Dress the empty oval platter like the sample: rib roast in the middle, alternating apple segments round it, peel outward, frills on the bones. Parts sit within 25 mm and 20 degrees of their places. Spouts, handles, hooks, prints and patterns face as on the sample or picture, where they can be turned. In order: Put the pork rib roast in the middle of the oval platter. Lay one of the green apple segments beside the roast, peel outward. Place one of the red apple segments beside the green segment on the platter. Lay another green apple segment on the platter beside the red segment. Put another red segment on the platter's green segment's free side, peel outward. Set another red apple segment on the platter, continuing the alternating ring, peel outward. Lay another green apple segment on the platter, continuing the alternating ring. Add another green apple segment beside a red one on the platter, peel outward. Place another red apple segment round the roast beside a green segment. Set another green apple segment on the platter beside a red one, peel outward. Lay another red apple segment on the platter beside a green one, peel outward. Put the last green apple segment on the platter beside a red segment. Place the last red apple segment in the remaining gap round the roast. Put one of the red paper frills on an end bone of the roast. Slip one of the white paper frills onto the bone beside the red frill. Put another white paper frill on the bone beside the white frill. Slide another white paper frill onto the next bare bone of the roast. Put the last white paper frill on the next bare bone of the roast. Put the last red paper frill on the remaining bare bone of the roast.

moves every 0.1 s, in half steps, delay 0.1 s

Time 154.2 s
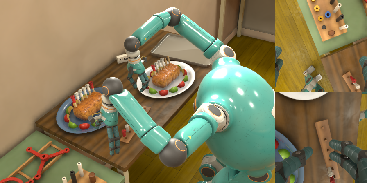C538 R482760592506600495582492443027t500477645i512522646m488522647e526698647 L457738489480598495448494585126t500575645i512426647m488426647e516717449

R452530379504496505500
R453538383504496507500
R460552404502496508500
R470562430502496508500
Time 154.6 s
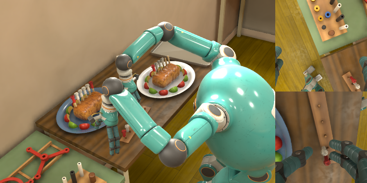C538 R472767566503600499584497445027t500477645i512522646m488522647e518706621 L457738489480598495448494585126t500575645i512426647m488426647e516717449

R482554464
R494538487501498504500
R499520498
hold
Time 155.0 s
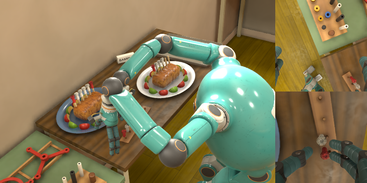C538 R469778559500600500585500447027t500477645i512522646m488522647e516712615 L457738489480598495448494585126t500575645i512426647m488426647e516717449

hold
hold
R499508504
R500520506
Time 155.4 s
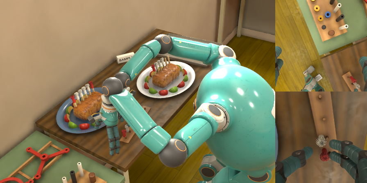C538 R469779559500600500585500447027t500477645i512522646m488522647e516712616 L457738489480598495448493585126t500575645i512426647m488426647e516717449

R500536506e495510504
R501544502t500504500i500496500m500495500e494514502
R502538499t500505500e496512499
R500526500t500505500i500496500m500495500
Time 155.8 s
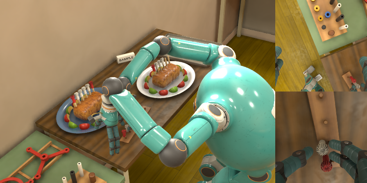C538 R469787560500600500585500447022t500480645i512519646m488519647e515714616 L457738489480598495448493585126t500575645i512426647m488426647e516717449

R500512500t500504500i500495500m500496500
R500504500t500503499i500498499m500497499
Rt500502500i500498500m500498500
Rt500503499i500499500m500498499
Rt500502500i500498500m500497500
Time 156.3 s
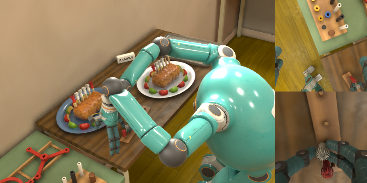C538 R469788560500600500585500447014t500484645i512516646m488515646e515715616 L457738489480598495448493585126t500575645i512426647m488426647e516717449

Rt500504500i500496500m500495500
hold
Rt500504500i500496500m500496500
Rt500499500i500496500m500495500
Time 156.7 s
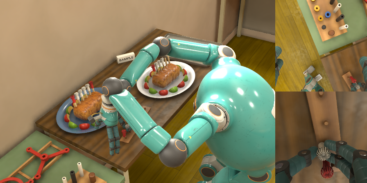C538 R469788560500600500585500447007t500488645i512513646m488511647e515715616 L457738489480598495448493585126t500575645i512426647m488426647e516717449

Ri500498500m500495500
Rt500499500i500501500m500494500
Rt500504499i500498499m500498499
Rt500505498
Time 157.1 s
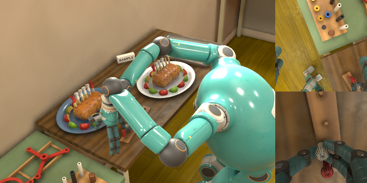C538 R469788560500600500585500447006t500486646i512511647m488506647e515715616 L457738489480598495448493585126t500575645i512426647m488426647e516717449

Ri500496499
Rt500504499m500499499
hold
hold
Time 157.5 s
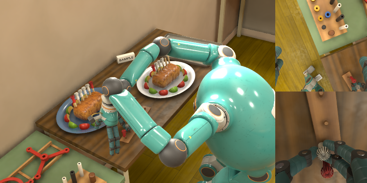C538 R469788560500600500585500447003t500488645i512511647m488507646e515715616 L457738489480598495448493585126t500575645i512426647m488426647e516717449

R500496500i500496498
R500490500m500498499
R500474500i500495498
R501456502i500496499
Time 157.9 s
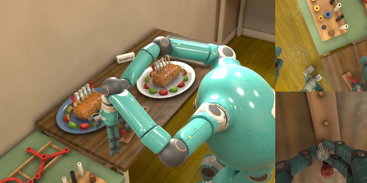C538 R469787560500600500585500447003t500489645i512511646m488507646e515714616 L457738489480598495448493585126t500575645i512426647m488426647e516717449

R507438517
R516428539499500498500
R528430571499502496500
R539440597497502497500
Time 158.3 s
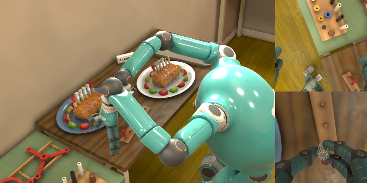C538 R471773566500600500585500447003t500488645i512511647m488506646e519705626 L457738489480598495448493585126t500575645i512426647m488426647e516717449

R545452612497502497500
R548460615496504495500
R549468617498504492500
R549472617498504492500e558484606
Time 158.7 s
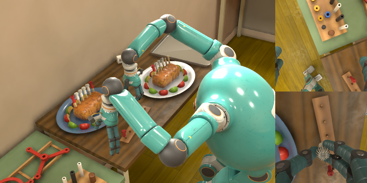C538 R481763590502600497583496445003t500488645i512511647m488506646e528698652 L457738489480598495448493585126t500575645i512426647m488426647e516717449

R549474617496504493500e564488599
R549476619496504493500
R549478619496504493500
R547482617498504492500
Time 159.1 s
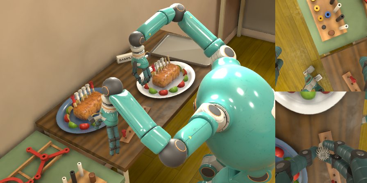C538 R493758615507600493581491443003t500488645i512511647m488506646e543697673 L457738489480598495448493585126t500575645i512426647m488426647e516717449

R547482617498504492500t500504499i500495498m500499500
R549482617498504492500e580518567
R549482617496504493500e581518559
R549484619496504493500e579522551
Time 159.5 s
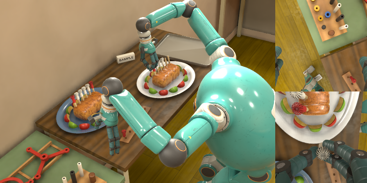C538 R503754641511599490579485440003t500489645i512510646m488507646e560701689 L457738489480598495448493585126t500575645i512426647m488426647e516717449

R550488621498504492500
R547490617
R543496604499502496500
R537502587
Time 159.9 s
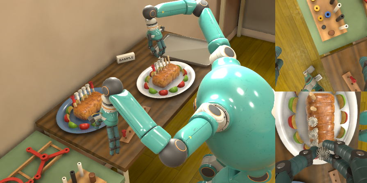C538 R514752666515598487577481439003t500489646i512510646m488507646e576708698 L457738489480598495448493585126t500575645i512426647m488426647e516717449

R525510559
R511514530t500503499i500496499m500499500
R503510510
hold
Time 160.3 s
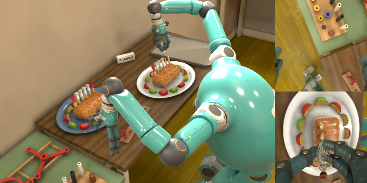C538 R519754677515598487576480439003t500489646i512511647m488507647e581711700 L457738489480598495448493585126t500575645i512426647m488426647e516717449

Ri500496498
hold
hold
R500506500
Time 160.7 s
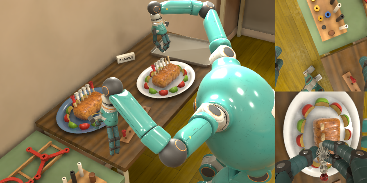C538 R519754677516598487576480439003t500489646i512510646m488507647e581711700 L457738489480598495448493585126t500575645i512426647m488426647e516717449

R502512499
R505520496502502499500
R505528496
R505530496
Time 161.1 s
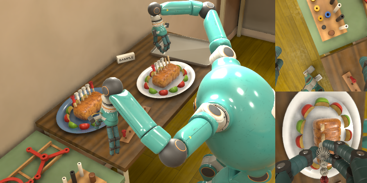C538 R520757676516598488576480438003t500489646i512511646m488507647e582712700 L457738489480598495448493585126t500575645i512426647m488426647e516717449

R505530496
R506532494
R507530496
R505522496
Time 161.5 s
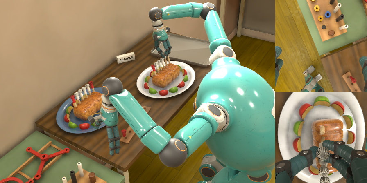C538 R521764675516598488576480438003t500489646i512510646m488507647e583714701 L457738489480598495448493585126t500575645i512426647m488426647e516717449

R501514497t500502499i500497499
R502508499t500501500i500499500m500499500
Rt500499500i500501500m500501500
R500500500t500498500i500502500m500503500
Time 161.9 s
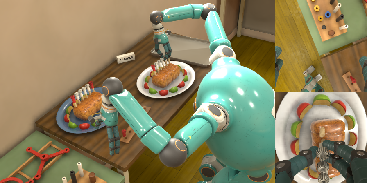C538 R522767675516598488576480438004t500488646i512511647m488507647e584714701 L457738489480598495448493585126t500575645i512426647m488426647e516717449

Rt500497500i500503500m500504500
Rt500496500i500504500m500505500
Rt500495500i500506500m500509500
Ri500503500m500507500
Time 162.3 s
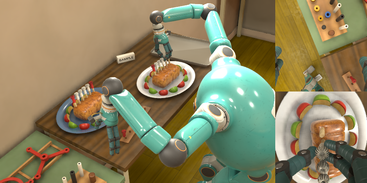C538 R522767675516598488576480438012t500484646i512515647m488512647e583714701 L457738489480598495448493585126t500575645i512426647m488426647e516717449

Rm500504500
hold
hold
hold
R499490503t500496500i500505500m500505500e501492497
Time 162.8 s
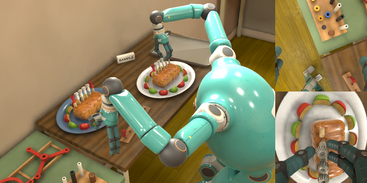C538 R522767675516598488576480438018t500481646i512517647m488517647e583714701 L457738489480598495448493585126t500575645i512426647m488426647e516717449

R497478503e499490496
R491458499i500504500e492486494
R484446490e482482491
R476454463e466476485
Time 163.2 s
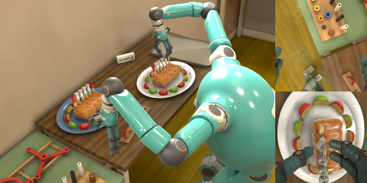C538 R520759675515598488576480438027t500478646i512521647m488522647e581711700 L457738489480598495448493585126t500575645i512426647m488426647e516717449

R466472431e452472479
R455488401501500502500e437468472
R449498382501500504500e424466463
R449504376503500503500e416466453
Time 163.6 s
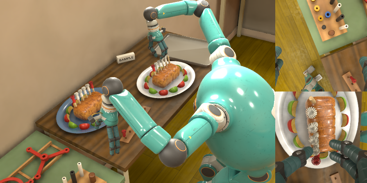C538 R510755655514598489576482438027t500478646i512522647m488522647e568704694 L457738489480598495448493585126t500575645i512426647m488426647e516717449

R448506374503500503500e416468445
R447508376502500506500e415472436
R447508376502500506500e417476429
R447510376504500505500e416480419
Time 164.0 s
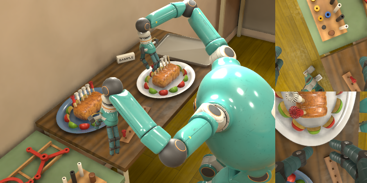C538 R499756628512599491577485438027t500478646i512522647m488522647e549698680 L457738489480598495448493585126t500575645i512426647m488426647e516717449

R447512376504500505500e422484411
R446512374502500508500
R449514376502500508500
R449514378502500506500
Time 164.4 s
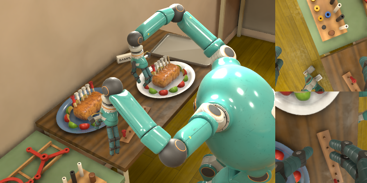C538 R487759601508600494577490437027t500478646i512522647m488522647e532696658 L457738489480598495448494585126t500575645i512426647m488426647e516717449

R447518378504500505500
R447520376504500505500
R449524378504500505500
R450528379502500506500
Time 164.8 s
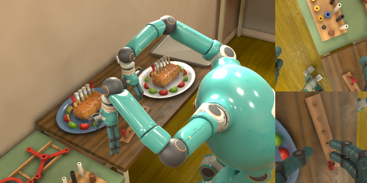C538 R475763574505600497577495437027t500478646i512522647m488522647e521701632 L457738489480598495448494585126t500575645i512426647m488426647e516717449

R451536381502500508500
R457550402502500508500
R469558428504498505500
R481552460
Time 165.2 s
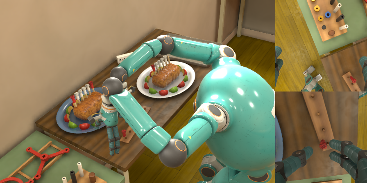C538 R466773553501600500578499437027t500478646i512522647m488522647e518713606 L457738489480598495448494585126t500575645i512426647m488426647e516717449

R491540486501500504500
R496520501
R501506502
hold
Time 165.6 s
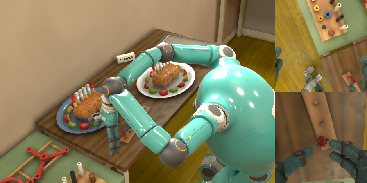C538 R465778551500600501578500437027t500478646i512522647m488522647e517716604 L457738489480598495448493585126t500575645i512426647m488426647e516717449

hold
R498508501
R499520503498500501500
R499536503
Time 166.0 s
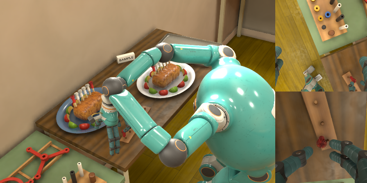C538 R465780551500600500578500437027t500478646i512522647m488522647e517717605 L457738489480598495448493585126t500575645i512426647m488426647e516717449

R498544501t500505500i500495500m500495500
R500538500t500506500m500494500
R500526500t500506500i500495500m500494500
R500512500t500503499i500498499m500498499
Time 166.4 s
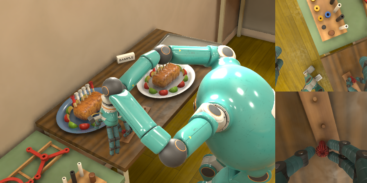C538 R465788551500600500578500437017t500483646i512517647m488517647e515720606 L457738489480598495448493585126t500575645i512426647m488426647e516717449

Rt500505498i500496499m500496499
Rt500501500i500498500m500498500
Rt500503500i500497500m500497500
R500500500t500503501i500496501m500496501
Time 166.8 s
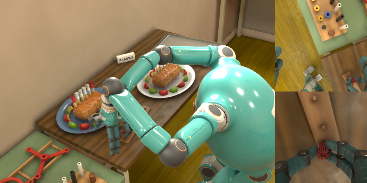C538 R465788551500600500578500437011t500486645i512514646m488514646e515720606 L457738489480598495448493585126t500575645i512426647m488426647e516717449

Rt500504500i500496500m500495500
Rt500504500i500495500m500495500
Rt500500499i500499500
Rt500503499i500497499m500497499
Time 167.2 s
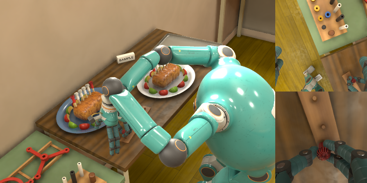C538 R465788551500600500578500437006t500488646i512511647m488510647e515720606 L457738489480598495448493585126t500575645i512426647m488426647e516717449

Rt500505498m500497498
Rt500506498i500496498
hold
hold
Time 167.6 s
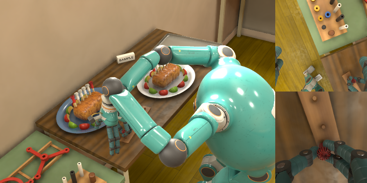C538 R465788551500600500578500437003t500489645i512511646m488509646e515720606 L457738489480598495448493585126t500575645i512426647m488426647e516717449

R500496500
R500490500e505488494
R500472500
R501456504
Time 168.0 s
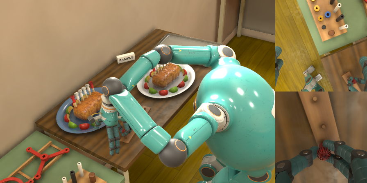C538 R465786551500600500578500437003t500490645i512511646m488509646e516718605 L457738489480598495448494585126t500575645i512426647m488426647e516717449

R508438520
R519428542
R531432572499500498500
R541444598499500496500
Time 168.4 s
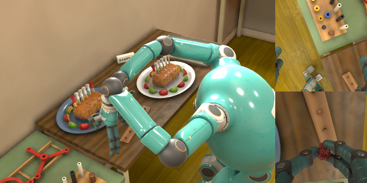C538 R469772560500600500578500437003t500490645i512511646m488509646e518707616 L457738489480598495448493585126t500575645i512426647m488426647e516717449

R548454613496500495500
R551464616496500495500
R551470618498500494500
R551472618498500492500
